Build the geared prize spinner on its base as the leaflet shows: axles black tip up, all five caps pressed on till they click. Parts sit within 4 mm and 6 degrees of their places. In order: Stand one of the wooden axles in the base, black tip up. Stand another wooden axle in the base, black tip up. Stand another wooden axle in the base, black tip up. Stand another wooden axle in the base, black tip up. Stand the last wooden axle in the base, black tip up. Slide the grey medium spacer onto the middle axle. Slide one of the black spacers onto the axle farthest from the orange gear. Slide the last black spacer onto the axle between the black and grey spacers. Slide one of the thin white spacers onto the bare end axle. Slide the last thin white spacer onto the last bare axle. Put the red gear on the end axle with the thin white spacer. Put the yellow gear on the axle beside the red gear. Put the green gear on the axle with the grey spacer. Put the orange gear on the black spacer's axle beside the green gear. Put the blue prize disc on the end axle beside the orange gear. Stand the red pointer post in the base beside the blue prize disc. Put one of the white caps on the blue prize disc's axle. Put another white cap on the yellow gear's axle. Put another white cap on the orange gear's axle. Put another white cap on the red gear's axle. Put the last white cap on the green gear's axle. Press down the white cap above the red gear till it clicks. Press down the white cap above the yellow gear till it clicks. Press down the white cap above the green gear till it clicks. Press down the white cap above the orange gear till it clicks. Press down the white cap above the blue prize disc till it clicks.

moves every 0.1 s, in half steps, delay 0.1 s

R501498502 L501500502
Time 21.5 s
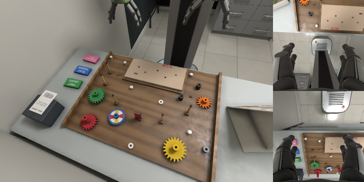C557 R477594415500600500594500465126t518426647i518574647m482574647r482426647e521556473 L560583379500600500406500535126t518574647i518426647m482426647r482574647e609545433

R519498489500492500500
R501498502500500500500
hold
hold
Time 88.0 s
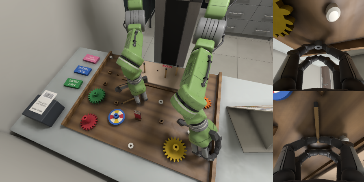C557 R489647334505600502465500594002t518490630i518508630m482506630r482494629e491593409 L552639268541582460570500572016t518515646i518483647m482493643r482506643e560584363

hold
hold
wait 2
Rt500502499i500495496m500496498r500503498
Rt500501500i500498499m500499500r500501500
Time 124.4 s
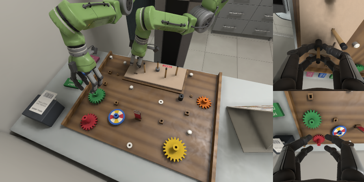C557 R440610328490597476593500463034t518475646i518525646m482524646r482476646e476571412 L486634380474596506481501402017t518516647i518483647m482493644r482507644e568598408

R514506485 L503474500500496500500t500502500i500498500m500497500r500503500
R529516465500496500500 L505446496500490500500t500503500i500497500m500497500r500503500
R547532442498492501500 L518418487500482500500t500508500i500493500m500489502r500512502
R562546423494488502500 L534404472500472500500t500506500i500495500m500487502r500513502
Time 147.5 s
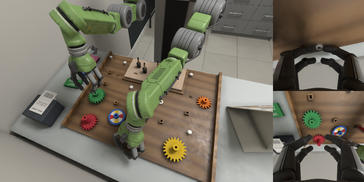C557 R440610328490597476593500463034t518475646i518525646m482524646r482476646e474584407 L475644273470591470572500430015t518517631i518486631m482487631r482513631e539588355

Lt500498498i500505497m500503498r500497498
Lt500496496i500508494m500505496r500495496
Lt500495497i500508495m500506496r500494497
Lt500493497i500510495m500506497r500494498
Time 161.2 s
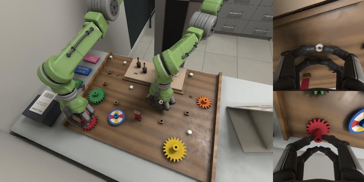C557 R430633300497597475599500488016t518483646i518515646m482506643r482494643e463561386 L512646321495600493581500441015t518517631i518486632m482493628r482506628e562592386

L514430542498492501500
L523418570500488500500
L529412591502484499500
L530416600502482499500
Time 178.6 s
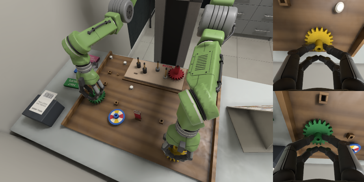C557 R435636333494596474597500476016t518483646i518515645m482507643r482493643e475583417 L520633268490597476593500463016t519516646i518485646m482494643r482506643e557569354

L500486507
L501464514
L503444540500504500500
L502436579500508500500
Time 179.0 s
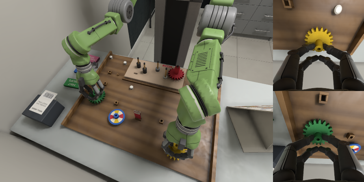C557 R435636333494597475597500476016t518483646i518515645m482507643r482493643e475583417 L520628269490597476593500463016t519516646i518485646m482494643r482506643e558569355

L503440613500510500500
L502446632500514500500
L503454636502518499500
L502460639503520498500
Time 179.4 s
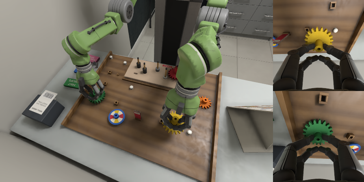C557 R435636333494597475597500476016t518483646i518515646m482507643r482493643e474583417 L520617292488596475590500455016t519516646i518485646m482494643r482506643e562578371

L501466640504520499500
L501470640503518500500
L502472642503518500500
L503476643502518499500
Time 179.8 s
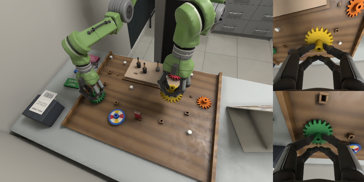C557 R435636333494597475597500476016t518483646i518515646m482507643r482493643e474583417 L520609320485596477583500444016t519516646i518485646m482494643r482506643e568584390

L504482638503516498500
Re499502498 L502488626503512498500e543490573
Re499504498 L502496602504508499500e539490558
L501504572503506500500
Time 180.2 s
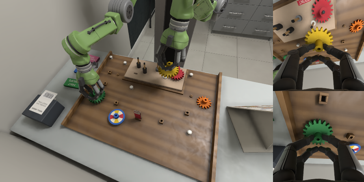C557 R435636333494597474597500476016t518483646i518515646m482507643r482493643e474583417 L521606347483596479577500436016t519516646i518485646m482494643r482506643e576584407

L501508542
L502504519
hold
hold
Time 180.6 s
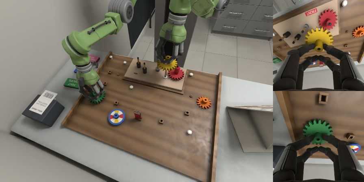C557 R435636333494597475597500476016t518483646i518515646m482507643r482493643e474583417 L521607354482596480576500435016t519516646i518485646m482494643r482506643e581584413

hold
hold
hold
L501500502
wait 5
L501500502
hold
L501500502
hold
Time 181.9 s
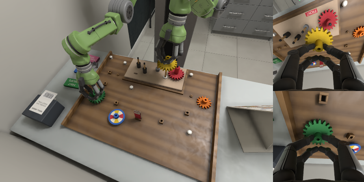C557 R435636333494596474597500476016t518483646i518515646m482507643r482493643e474583417 L521607354483597480576500435016t519516646i518485646m482494643r482506643e581584413

hold
L503504500500486500500
L503508500500474500500
L503508500500478500500
L501506502
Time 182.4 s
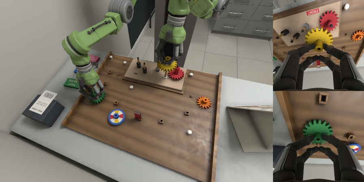C557 R435636333494596474597500476016t518483646i518515646m482507643r482493643e474583417 L521608354485597479583500444016t519516646i518485646m482494643r482506643e581585413

L501506502
L502506503
L502508503
L501510502
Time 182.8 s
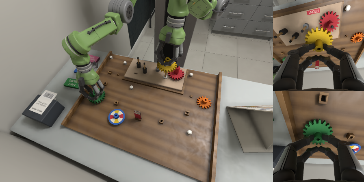C557 R435636333494596474597500476016t518483646i518515646m482507643r482493643e474583417 L521610354485597478584500445016t519516646i518485646m482494643r482506643e581586413

hold
L501502502
hold
hold
L501516502
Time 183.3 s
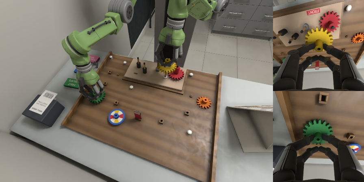C557 R435636333494596474597500476016t518483646i518515646m482507643r482493643e474583417 L521611354485597478584500445016t519516646i518485646m482494643r482506643e581587413

L501534502
L501548502
L500552500
L500550500
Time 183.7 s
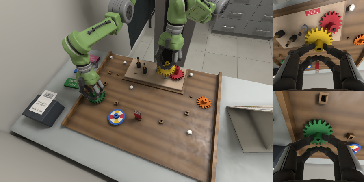C557 R435636333494596474597500476016t518483646i518515646m482507643r482493643e474583417 L521617354485597478584500445016t519516646i518485646m482494643r482506643e582590414

L498538501
L501524502
L501514502
hold
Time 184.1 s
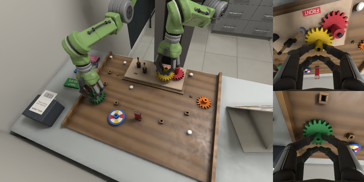C557 R435636333494596474597500476016t518483646i518515646m482507643r482493643e474583417 L521625354485597478584500445016t519516646i518485646m482494643r482506643e583594415

hold
hold
hold
R508476504500498500500 L501500502t500494498i500509497m500503499r500497499
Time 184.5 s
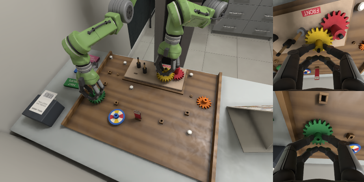C557 R435636333494596474597500476016t518483646i518515646m482507643r482493643e474583417 L521626354485597478584500445016t519516646i518485646m482494643r482506643e584594415

R520454510500494500500 Lt500499500i500502500m500501500r500499500
R551438521500484500500 Lt500501500i500499500m500499500r500501500
R583436533500474500500 L502498503t500501500i500499500m500498500r500502500
R603440543501464502500 L504478502t500502500i500498500m500498500r500502500
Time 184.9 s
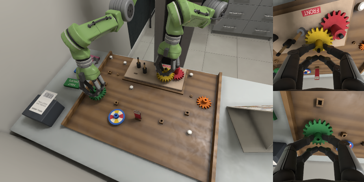C557 R440628334495596474598500481016t518483646i518515646m482507643r482493643e476582419 L521626354485597479584500445018t519518646i518484647m482493644r482507644e584594415

R611448544502456499500 L506456498t500502500i500498500m500497500r500503500
R612456546502452499500 L523442480498496501500t500507500i500493500m500489501r500511501
R609462545502450499500 L545444461497494500500t500506500i500493500m500487502r500513502
R611466547502446499500 L572462436496490501500t500504500m500488502r500512502
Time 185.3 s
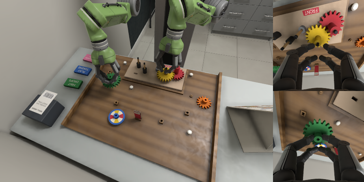C557 R461617343502596473600501509016t518483646i518515646m482507643r482493643e485582429 L523619353485596478584501446024t519521646i518481647m482489644r482511644e583591414

R611468547502446499500 L588484421497488502500m500492502r500508502
R611472547502446499500 L594508416494486502500
R613474547503448498500 L594524416494484502500r500503501
R616478550503450498500e510492517 L592538420494484502500e503512490
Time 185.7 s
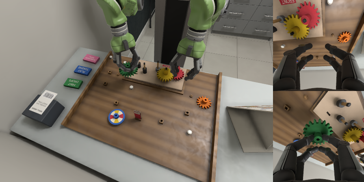C557 R484611352510596476590501544016t518483646i518515646m482507643r482493643e490580437 L539615337485596475588501452034t519525646i518476647m482477646r482523646e583590412

R617482552500454497500e515498529 L588546424494486502500m500499500
R610492550500462497500e514494535 L573554437493488500500
R599500545502470499500e509496528 L555556451494490499500e502516496
R573510533502480499500e504498512 L534550469e503512498
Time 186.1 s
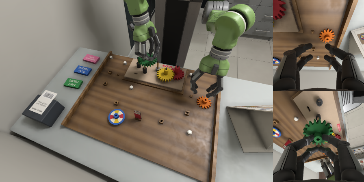C557 R507607362518597481572501570016t518483646i518515646m482507643r482493643e494579444 L557624322486594470592501461034t519525646i518475647m482476646r482525647e583594409

R547516522e501510512 L516540485497498500500e502506499
R522514513500496497500 L505524496
hold
hold
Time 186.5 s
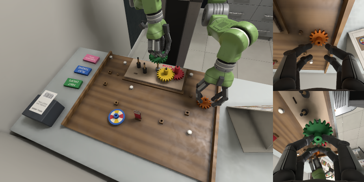C557 R518610367520597483565500576016t518483646i518515646m482507643r482493643e494581447 L562632317487594469593500463034t519525646i518475647m482475646r482525647e584595409

hold
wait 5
R500500503
hold
hold
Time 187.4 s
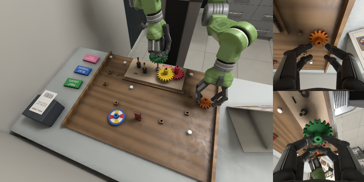C557 R518610367520596483565500576016t518483646i518515646m482507643r482493643e494581447 L561633317487594468593500463034t519525646i518475647m482475646r482525647e584595410

hold
R500502503500494500500 L501514502
R500506503501488502500 L500530500
R500510503 L501530502
R501512502500496500500 L500516500
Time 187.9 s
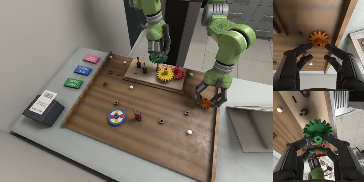C557 R518611367521597484562500579016t518483646i518515646m482507643r482493643e494581447 L561636317487594468593500463034t519525646i518475647m482475646r482525647e584596410

R501512502 L501506502
R501510504
R501508504
hold
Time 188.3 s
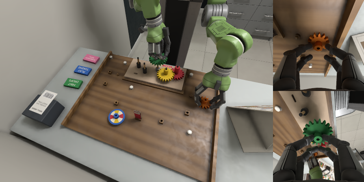C557 R518613367521597485560500580016t518483646i518515646m482507643r482493643e494582447 L562638317487594468593500463034t519525646i518475647m482475646r482525647e584597410

hold
hold
R498512501 Lt500495500i500506500m500505500r500495500
R500526503 Lt500489500i500511500m500510500r500489500
R500538503 Lt500497499i500504499m500504499r500496499
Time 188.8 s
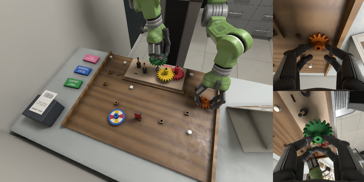C557 R518615367521597485560499580016t518483646i518515646m482507643r482493643e494583448 L562638317487594468593500463032t519524646i518476647m482476646r482524647e584597410

R500540503 Lt500494498i500510497m500509497r500490497
R500538503 Lt500500501i500501500m500503500r500497500
R500532503 Lt500502501i500498501
R500520503 Lm500501502r500500502
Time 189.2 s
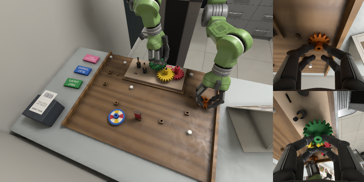C557 R518623368521597485560499580016t518483646i518515646m482507643r482493643e494587449 L562638317487594468593500463018t519518646i518484646m482485645r482514645e584597410

R500512503 Lt500496499i500505499m500502500r500497500
Rt500507499i500487495 Lt500491498i500511497m500507498r500492497
Lt500498500i500502500m500501500r500499500
Lt500499499i500502499m500502499r500498499
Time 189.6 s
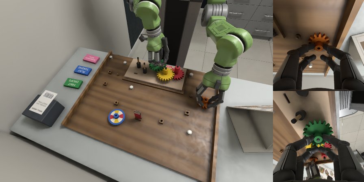C557 R518624368520597484560500580015t518484645i518515645m482507643r482493643e494588450 L562638317487594468593500463017t519517646i518484646m482487646r482512646e584597410

Lt500495498i500508497m500505498r500495498
Lt500491497i500513495m500510496r500489496
Lt500491497
L499500498t500491497i500513496m500507498
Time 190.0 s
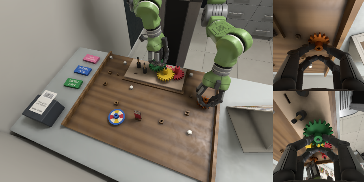C557 R518624368520597484560500580015t518484646i518515645m482507643r482493643e494588450 L562638317487594468593500463016t519516646i518485646m482493644r482506644e584597410

hold
Li500513495r500494497
Lm500506497
hold
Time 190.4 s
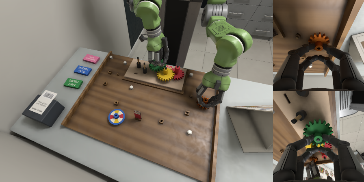C557 R518624368520597484560500580015t518484646i518515645m482507643r482493643e494588450 L561638317487594468593500463016t519516646i518485646m482493644r482505644e584597410

hold
hold
R501498502
R501488502
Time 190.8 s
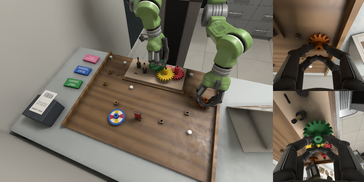C557 R518624368520597484560500580015t518484646i518515645m482507643r482493643e494588450 L561638317487594468593500463016t519517646i518485646m482493644r482505644e584597410

R501484502502504499500
R500486500500512500500
R498492501499534498500
R497496500499552498500
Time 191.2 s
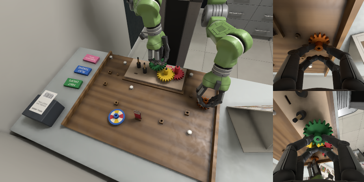C557 R518622367519597484565500576016t518483647i518514645m482507643r482493643e494586449 L561638316487594468593500463016t519517646i518485646m482493644r482505644e584597410

R497502500500544500500
R497508500500524500500
R498514501t500509497i500488496
R498518501
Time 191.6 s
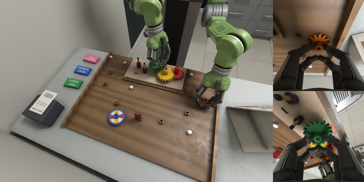C557 R517623367515597479582499557016t518483647i518514645m482507643r482493643e494586452 L562638317487594468593500463016t519517646i518485646m482493644r482505644e584597410

R501516502
R501516502
hold
R501514502
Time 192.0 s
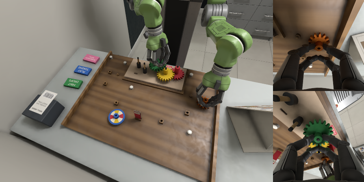C557 R517624367515597478583500556015t518484646i518515646m482507643r482493643e493587452 L561638317487594468593500463016t519517646i518485646m482493644r482505644e584597410

hold
hold
R501500502
R501488502
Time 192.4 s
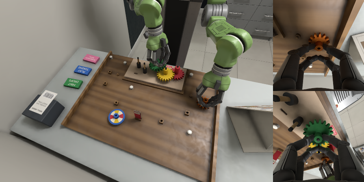C557 R517624367514597479583500556015t518484646i518515646m482507643r482493643e493587452 L561638317487594468593500463016t519517646i518485646m482493644r482505644e584597410

R501484502
R501486502500496500500
R500492503500492500500
R500496503500488500500
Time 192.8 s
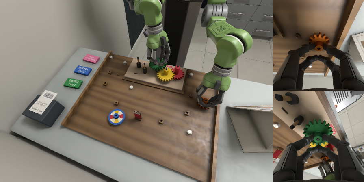C557 R517622367515597479582500558016t518483647i518515646m482507643r482493643e494586452 L561638317487594468593500463016t519517646i518485646m482493644r482505644e584597410

R501502502499490498500
R501508502500494500500
R500514503
R500518503500498500500
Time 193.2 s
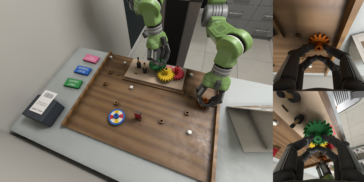C557 R517623367516597480578499562016t518483647i518515646m482507643r482493643e494586451 L561638317487594468593500463016t519517646i518485646m482493644r482505644e584597410

R501516502
R501514502
R501514502
hold
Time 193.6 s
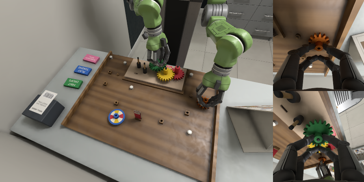C557 R517624367516597480578500563015t518484646i518515646m482507643r482493643e494587452 L561638317487594468593500463016t519517646i518485646m482493644r482505644e584597410

hold
hold
R501500502
R501488502
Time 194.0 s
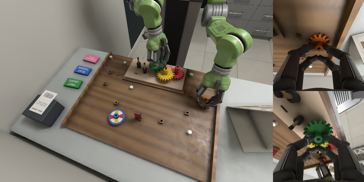C557 R517625367516597480578500563015t518484646i518516646m482507643r482493643e494587452 L562638317487594468593500463016t519517646i518485646m482493644r482505644e584597410

R500484500499504498500
R500484500499512498500
R498490501500532500500
R496496501500550500500
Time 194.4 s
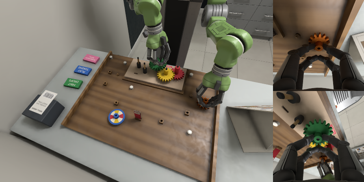C557 R517622367516597479581499558016t518483647i518515646m482507643r482493643e494586452 L561638317487594468593500463016t519517646i518485646m482493644r482505644e584597410

R494504499500544500500
R497508500500524500500
R500514500
R501518502
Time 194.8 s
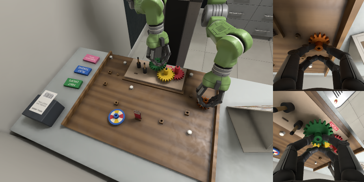C557 R516623366510597476593499536016t518483647i518515646m482507643r482493643e493586453 L562638317487594468593500463016t519517646i518485646m482493644r482505644e584597410

R500518503
R500512503
hold
hold
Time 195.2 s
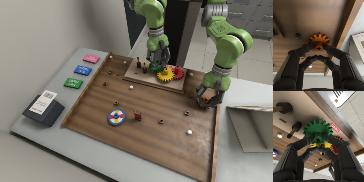C557 R516626366510597476593499536016t518483647i518515646m482507643r482493643e493587453 L561638317487594468593500463016t519517646i518485646m482493644r482505644e584597410

R500502503t500506497i500491496m500498499r500502499
R500504503t500502499i500497499m500499500r500501500 L498496501
Rt500499500i500501500m500501500r500499500 L498476504
R498498501t500499500i500501500m500501500r500499500 L492450509
R497478500t500498500i500502500m500502500r500498500 L468426524500502500500
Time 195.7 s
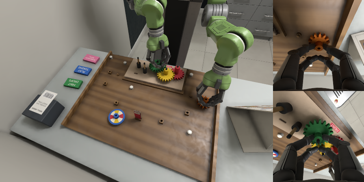C557 R516626366510597476593499536018t518483646i518516646m482507643r482493643e493587453 L561635317487594468593500463016t519517646i518485646m482493644r482505644e584596410

R490450493500502500500t500497500i500502500m500503500r500497500 L443416543500504500500
R469426473499506498500t500494500i500505500m500509501r500491501 L419422562500506500500
R444418449500508500500t500494500i500508500m500513502r500487502 L403436574500506500500
R422432426498510501500i500506500m500512502r500488502 L392452579500508500500
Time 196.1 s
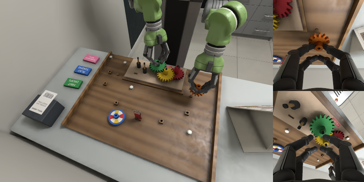C557 R512616363510597476594499534026t518478646i518520646m482513644r482487644e494583450 L549619326487594468592500461016t519517646i518485646m482493644r482505644e583593411

R406452413498512501500m500509502r500491502e494476412 L389464582503508500500
R400474408498516501500e486484408 L387474583503510500500
R396486406498516501500m500503501r500497501e477484407 L386480584501510502500
R396498406498514501500r500498501e471486409 L385486587501508502500
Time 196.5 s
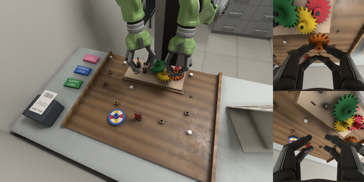C557 R493607345507597475597499525034t518475646i518525646m482523646r482477646e493578433 L526612343485594469590499456016t519517646i518485646m482493644r482505644e581590412

R399504406498514501500e464486409 L387490586501508502500e480496493
R406510413497512502500 L395498580
R418512424497508502500 L409502569501504502500
R441514445497506502500 L433506553501504502500
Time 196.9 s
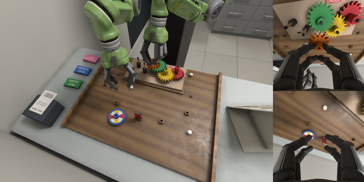C557 R472608326505597475599499517034t518475646i518525646m482524646r482475647e485574414 L504611359484594469588499452016t519517646i518485646m482493644r482505644e575588411

R462512463 L457508535
R484508485 L480504520501502502500
R498504497
hold
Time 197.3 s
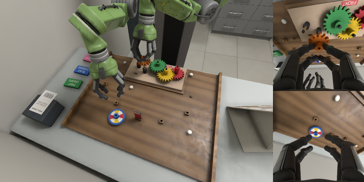C557 R465610319504597475599500515034t518475646i518525646m482524646r482475647e481572406 L496612365483594470587500451016t519517646i518485646m482493644r482505644e570588410

hold
hold
hold
hold
